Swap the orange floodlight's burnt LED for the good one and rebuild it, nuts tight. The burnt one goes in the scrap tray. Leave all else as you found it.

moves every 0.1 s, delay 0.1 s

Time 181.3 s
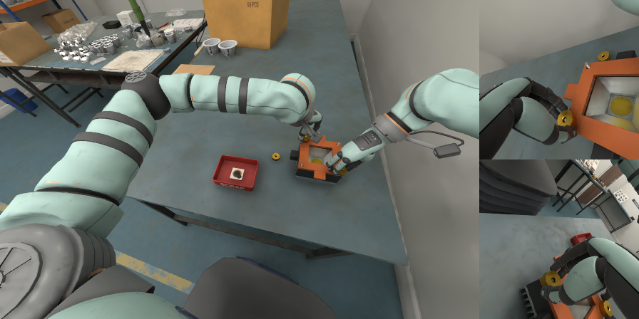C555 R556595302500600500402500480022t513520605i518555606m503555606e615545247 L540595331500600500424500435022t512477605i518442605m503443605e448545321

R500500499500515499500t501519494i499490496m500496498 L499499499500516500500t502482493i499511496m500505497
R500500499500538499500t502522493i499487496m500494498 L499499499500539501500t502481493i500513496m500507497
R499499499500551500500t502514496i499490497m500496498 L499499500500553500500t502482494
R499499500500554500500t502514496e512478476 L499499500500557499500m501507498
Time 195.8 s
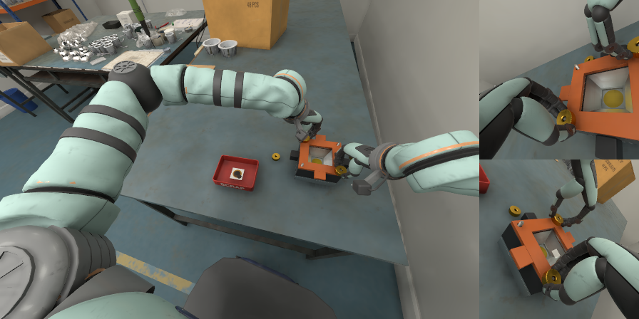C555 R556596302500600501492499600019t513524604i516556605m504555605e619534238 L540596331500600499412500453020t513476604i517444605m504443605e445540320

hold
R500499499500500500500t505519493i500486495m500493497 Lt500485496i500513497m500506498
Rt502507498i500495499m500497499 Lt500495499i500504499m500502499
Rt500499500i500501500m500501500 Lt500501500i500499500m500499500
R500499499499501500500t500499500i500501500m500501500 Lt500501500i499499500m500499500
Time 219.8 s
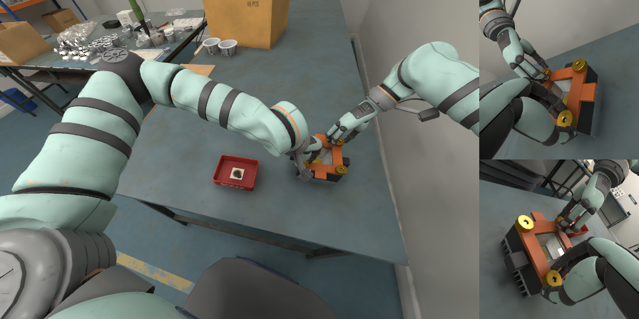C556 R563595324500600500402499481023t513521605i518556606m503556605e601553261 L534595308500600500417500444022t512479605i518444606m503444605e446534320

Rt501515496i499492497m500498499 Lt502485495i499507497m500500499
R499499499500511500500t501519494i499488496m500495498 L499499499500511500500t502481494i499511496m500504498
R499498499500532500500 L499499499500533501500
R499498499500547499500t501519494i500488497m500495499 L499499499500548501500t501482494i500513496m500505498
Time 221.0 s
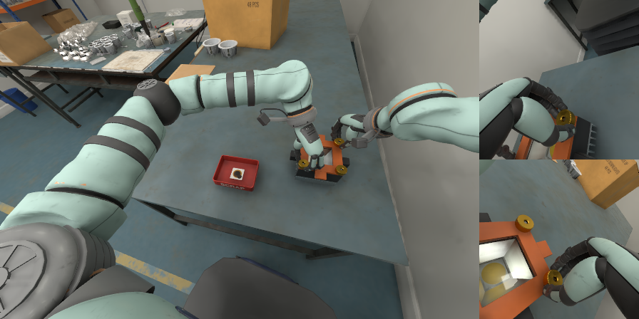C556 R562595325500600500488500599020t512523604i518555605m503556604e615540246 L534596308500600500449500586020t513476604i518444605m503444604e451549320

R500495498500471500500t500499500i500502500m500502500 L500495498501471501500t500501500i500498500m500498500
R500495498500453500500t500499500i500502500m500503500 L499495499501453500500t500501500i500498500m500497500
R500495499500447500500t499498500i500502500m500503500 L499496499500447500500t500501500i500497500m500496500
R500497500500446500500t500494500i500506500m500506500 L499497499500447500500t500506500i500494500m500494500
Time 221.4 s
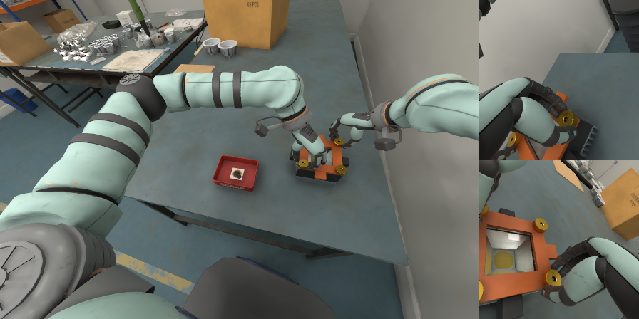C556 R563595324501600499443501582025t512522604i519559605m503559605e616542245 L533595308498600500414499551025t513479604i518441605m503442605e444546321

R500498500501447501500t500494500 L500498499500449499500t500506500i500495500
R500499499501450501500t500495500i499504500m500503500 L500499499500452499500
R499498499500457501500 L500498499500457499500t500503500
R499499499500464500500t500505500i499496500m501497500 L501498499500464499500t500495500i500504500m501503500
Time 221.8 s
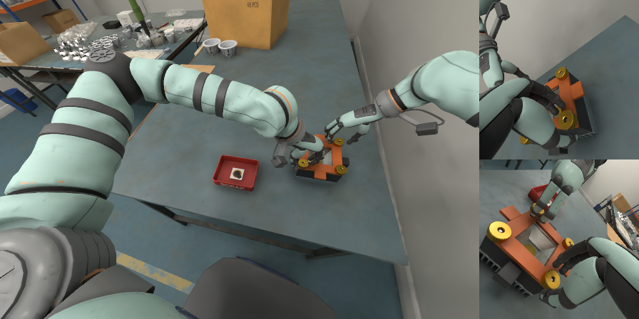C555 R563594325500600500402500519036t512516604i518564605m503564605e610550252 L533595308499600499402499479035t513484604i518436605m503436605e440534320

R499501499500473499500t501511500i500490500m501491500 L500501500500472499500t500488500i500510500m501509500
R499502499500482499500i500488500m500489500 L500502499500481499500t500489500i500512500m501511501
R500501498500491499500t500503499i500498499m500499500 L500501498500491500500t500498500i499501500m500500501e508498500
R499500498500497499500t500508497i500497498m500501499 Lt501493498i499502499m500498500
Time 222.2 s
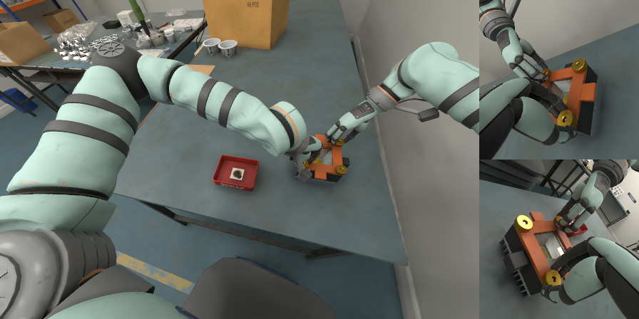C556 R563595325500600500402500482022t513522605i518556606m503556605e601552261 L534595308500600499417500444022t512478605i518443606m504444606e446531319

Rt501516495i499493497m500499499 Lt502485495i499507497m500501498
R499498499500507500500t502519494i499490497m500496498 L499499500500507500500t502482494i500510497m500504498
R499498499500528500500m500495499 L499499500500527500500
R498498499500546500500t501518494i500489497e529496472 L499499500500545501500t501481494i500512497m500505499
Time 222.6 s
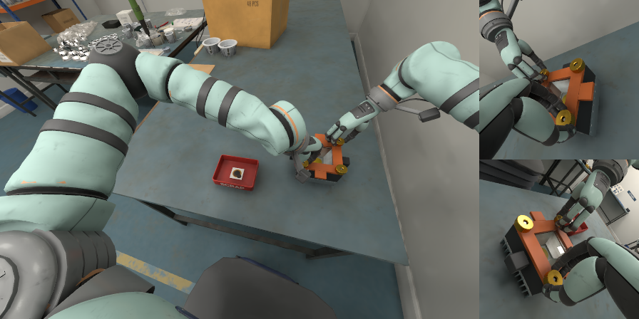C556 R563595324500600500400500491020t513524604i517556604m503557604e602552260 L533595308499600499412499453020t513476604i518444605m504443604e445531319

R499498499500551500500 L499499500500550500500t501482494
R499499500501550500500t501518494 L500498500500550499500m500506498
R499499500501551500500m500494498 L500498501500551499500i499512496
R499498500500553500500 L500499500499552499500
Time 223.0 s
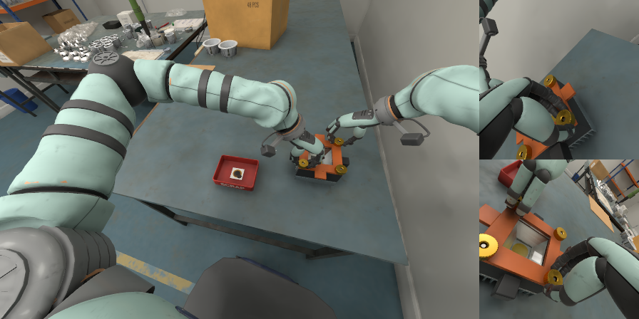C555 R563596325501600500429501571020t512524604i518556605m503557605e616545246 L533596308498600501407498536019t513476604i519444605m503443604e441538321

R500499500500553501500 L500499500499553499500
R500498500501549501500t503514496i499491498m500495499 L500498499499550500500t501485496i499510497m501504499
R500498500501532500500t501505499i499497500m500498500 L500498499500532500500t500495499i500504499m500501500
R500498500501509500500t500499500i500501500m500501500 L500498499500509500500t500501500i500499500m500499500
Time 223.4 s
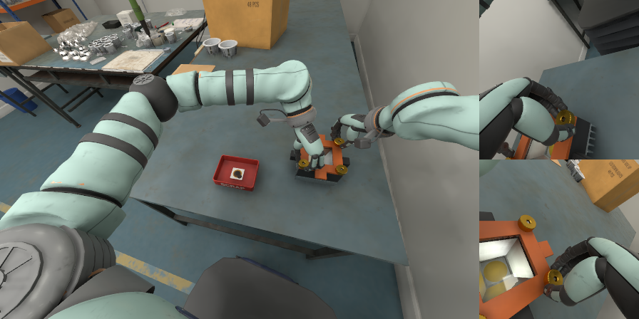C556 R562595325500600500489500599020t512524604i518556605m503557605e615538247 L533595308500600500449500586020t513476604i518444605m503443605e452547320

R500496499500482500500i500501500m500502500 L499496498500482500500t500501500i500499500
R500495498499460500500t500499500i500502500m500502500 L500494498501460500500t500501500i500498500m500498500
R500495499500450500500t500498500i500502500m500503500 L500495499501450500500t500501500i500497500m500497500e471477500
R500496500501447501500t500494500i500504500m500505500 L499497499500447500500t500505500i500495500m500494500
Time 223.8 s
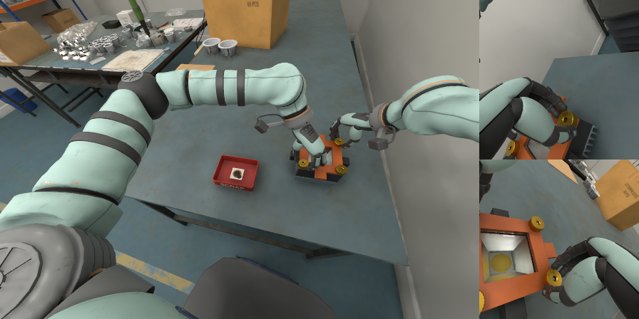C556 R563595324501600499443501582025t512522604i518559605m503559605e616541245 L534594308499600501414499551025t513479604i518441605m503441605e443541320

R500497499501449501500t500493500i500506500 L499498499500449500500t500507499i500495500
R500498499500451501500i499504500 L500498499499452499500t500506500
R499498500500455500500t501496500m501501500 L500498499499456499500i499498500
R498499500501460500500 L500498499500461499500
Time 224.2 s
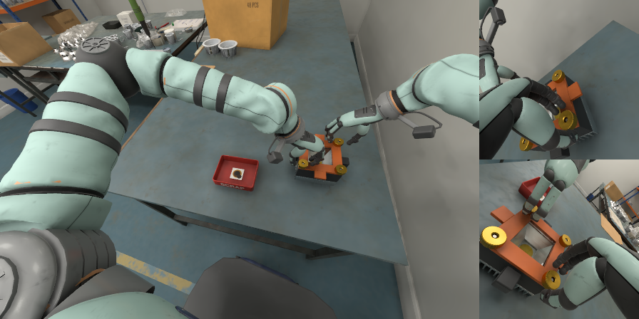C555 R563594325500600500402500521036t512516604i518564605m503564605e609550254 L533595308499600499402499481036t513485604i518436605m503436605e442528319

R499500499500467500500t501506501i500494500m501495500 L501499500501468499500t500493500i499505500m500505500
R500501498500475500500t500512501i500489500m500489500 L501501499500475499500t500488500i500511500m500510500
R500502498500485499500t500509500i500491500m500491500 L500502499500484499500i500511500m500511501
R499501499500494499500t500506499i500496500m500498500e491506507 L500501499500493500500t500497499i500501499m501500500
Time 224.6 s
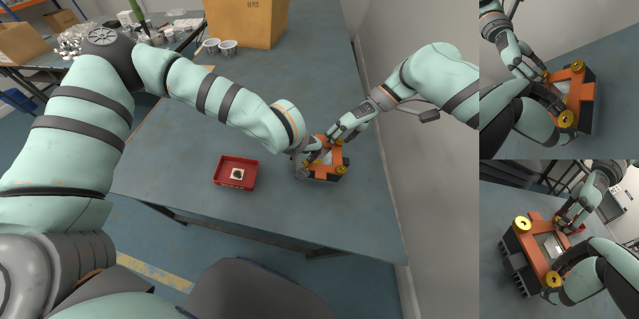C556 R563595325499600500402499482022t513522605i518556606m504556605e601551261 L534595308501600499416500445022t512478605i518444605m503444605e447527319

R499499499t501512497i500494498m500497499 Lt501492497i500503498m500499499
R500499499t502520493i500489496m500495497 Lt502484495i500508497m500501498
R499499499500512499500 L499499499500512500500t502481494i499510497m500504498
R499499499500533499500t501520493i499487496m500493497 L499499499500533501500i499510498m500505499
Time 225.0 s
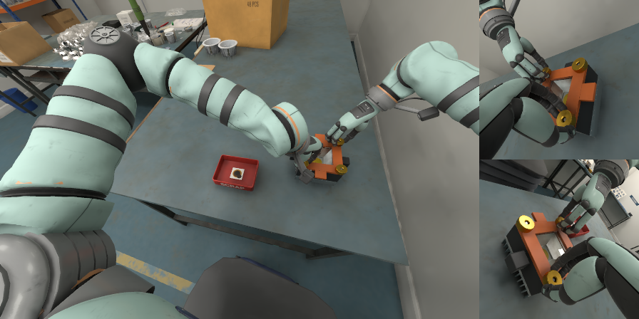C556 R563595325500600500401500489020t513523604i518555605m503556605e603552260 L534595308500600499413499450020t513476604i518444604m503444604e446528319

R499499499500546500500i499488496m500493498 L499499499500546501500t502482494i499511497
R499498499501547501500 L499498500500547499500t502483495
R499498499501546500500 L500499500500546499500i500512497e495527504
R500499499500549500500 L500499500500548500500m501505498
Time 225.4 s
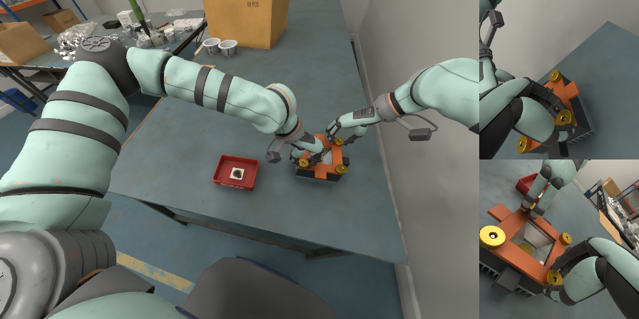C555 R563595325501600500417501556019t512524604i519555605m503556605e614549248 L533596308498600500402498517020t513476604i517444605m503444605e441533320

R500499500500553500500 L499499500499552499500
R500499499500553500500 L500499499499554499500
R500499499501550501500t503514496i499491497m501494498 L500499499500550499500t500487496i499509497m500504498
R500498500501531501500t501505499i499497499m500498499 L500498498500531500500t500496499i500503499m500501500
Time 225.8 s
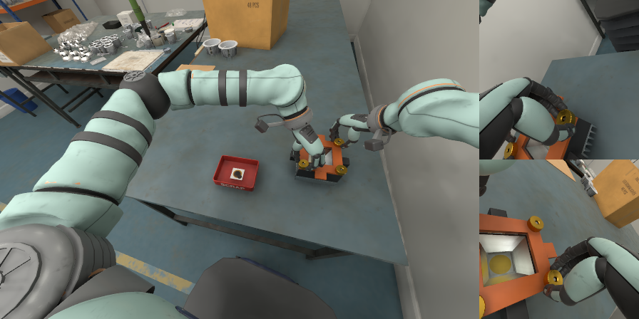C555 R563596325500600500481500598019t511524604i519555605m503556605e616541246 L534596308500600500443500582019t513475604i518443605m503444604e451546320

R500498499500510500500t500499500i500501500m500501500 Lt500501500i500499500m500499500
R500499499500502499500t500499500i500502500 Li500498500m500498500
Rt500498500i500502500m500502500 Lt500501500i500497500m500498500
Rt500498500i500502500m500502500 L499499499t500501500i500497500m500497500
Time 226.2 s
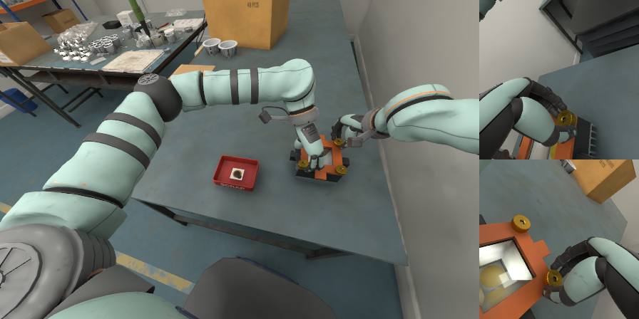C555 R563596325500600500491500600023t512522604i519557605m503558605e615540247 L534596308499600500450500587024t513478604i518441605m503442604e453546320

Rt500494500i500505500m500506500 Lt500506499i500494500m500494500
Rt501493500i500506500 Lt500507500i500496501
Ri499505500 Li500497500
R499498499 Li500499500
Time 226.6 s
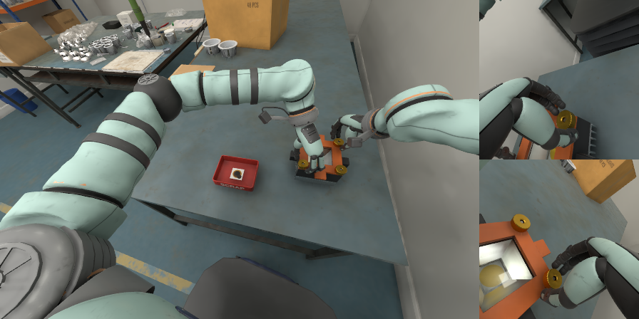C555 R563596325500600500490500600034t512517604i519562605m503563605e615540247 L533596308499600500450500587034t513484604i518436605m503437604e453546320

R499497499500489500500 L499497499500490500500m500500501
R500495498499468500500 L499495499500470500500
R500494498500452500500 L499495499500455500500
R500495499501446500500 L499496499501450500500e475473499
